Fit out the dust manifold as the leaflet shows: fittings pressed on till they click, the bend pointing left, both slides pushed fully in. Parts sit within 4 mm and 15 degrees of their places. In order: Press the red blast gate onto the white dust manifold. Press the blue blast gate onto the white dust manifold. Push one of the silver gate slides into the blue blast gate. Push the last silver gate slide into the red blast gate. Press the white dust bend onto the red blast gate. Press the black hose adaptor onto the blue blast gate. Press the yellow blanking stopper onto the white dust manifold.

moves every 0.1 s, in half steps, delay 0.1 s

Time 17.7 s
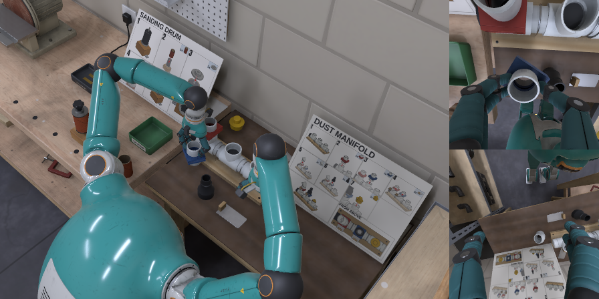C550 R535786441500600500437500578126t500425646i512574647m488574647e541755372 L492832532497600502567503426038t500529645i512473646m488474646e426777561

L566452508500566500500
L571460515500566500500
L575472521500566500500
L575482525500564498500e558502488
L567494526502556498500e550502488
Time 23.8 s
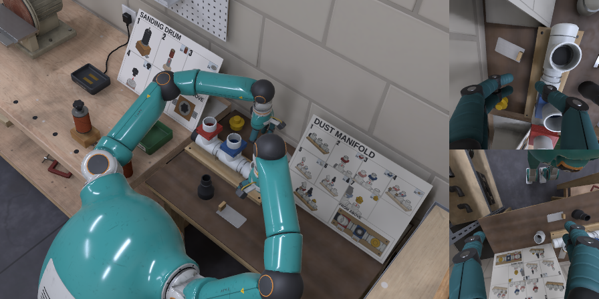C550 R535786441500600500437500578126t500425646i512574647m488574647e541755372 L548836544510599512434516427027t500522643i512478645m488477645e469787551

L536580513508540492500t500502502i500499501m500500501e504534508
L526570505504532494500t500494499i500505499m500505499e504528508
L518550501502522494500t500504502i500497501m500497501e504526506
L510532500502514496500i500498501e500520506
L504514498502508498500m500497501
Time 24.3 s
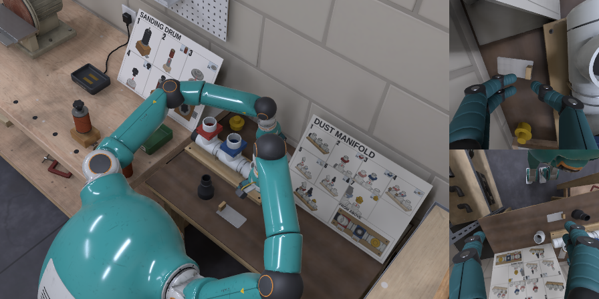C550 R535786441500600500437500578126t500425646i512574647m488574647e541755372 L555852546519598512418522448026t500522645i512478646m488478646e471795552

L500506500
hold
L500500500
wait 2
L500518500
L502536500500498500500
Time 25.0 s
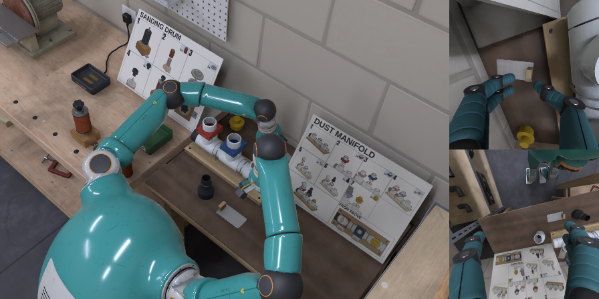C550 R535786441500600500437500578126t500425646i512574647m488574647e541755372 L555854546519597512417523449029t500523645i512477646m488477646e471796552

L502546500
L500544500
L500538500
L500528498
L500514500
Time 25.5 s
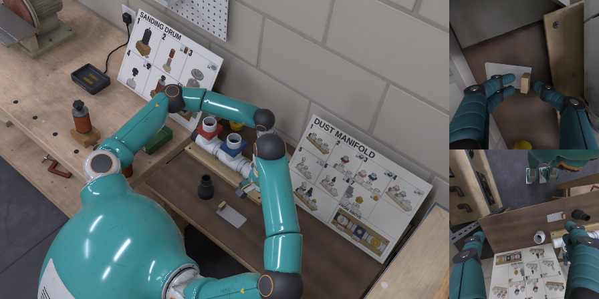C550 R535786441500600500437500578126t500425646i512574647m488574647e541756372 L555864546519597512418522448029t500523645i512477646m488477646e472801553

L500504500
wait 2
Lt500496500i500504500m500504500
hold
Li500504500m500504500
Lt500496500i500504500m500504500
Lt500496500i500504500m500504500
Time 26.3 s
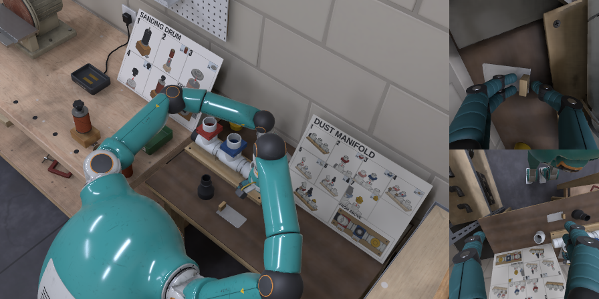C550 R535786441500600500437500578126t500425646i512574647m488574647e541756372 L555865546519597512417523448022t500520645i512481646m488481646e472801553

Li500504500m500504500
Lt500496500i500504500m500504500
Lt500496500i500504500m500504500
Li500504500m500504500
Li500504500m500505500
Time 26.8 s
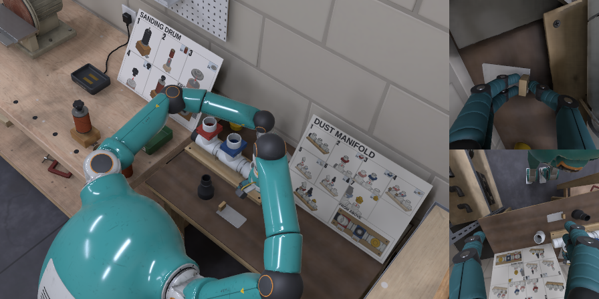C550 R535786441500600500437500578126t500425646i512574647m488574647e541756372 L555865546519597512417523448010t500514645i512487647m488486647e472801553

Lt500495499i500503499m500504499
Lt500483492i500512494m500512494
Lt500473484i500520489m500520489
Lt500471481i500523488m500523488
L500488500t500471482
L498466500t500472483
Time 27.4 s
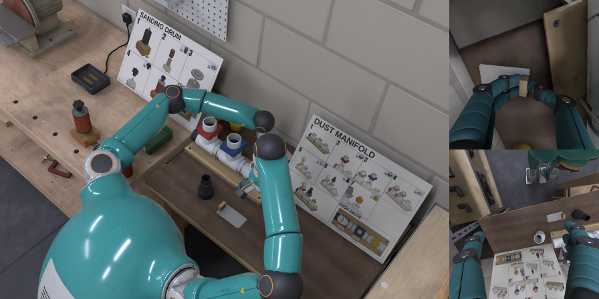C550 R535786441500600500437500578126t500425646i512574647m488574647e541756372 L555865546519597512417522448006t500511644i512489645m488489646e471801553

L492440496500498500500
L484420491498496500500
L473410483500494500500
L467410473500492500500
L458416460500490500500
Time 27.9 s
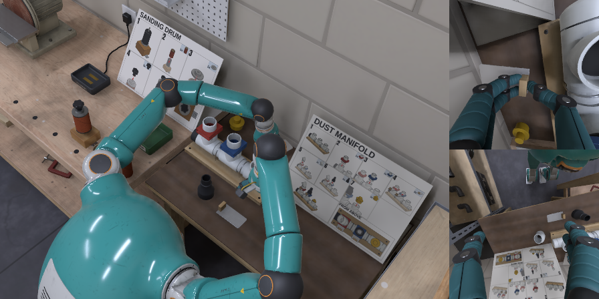C550 R535786441500600500437500578126t500425646i512574647m488574647e541756372 L552848544519597512419523446006t500511644i512489645m488489646e468793553

L448428446500490500500e472446497
L442442438500490502500
L433458430498490502500
L429470427498490500500
L427478427498490500500
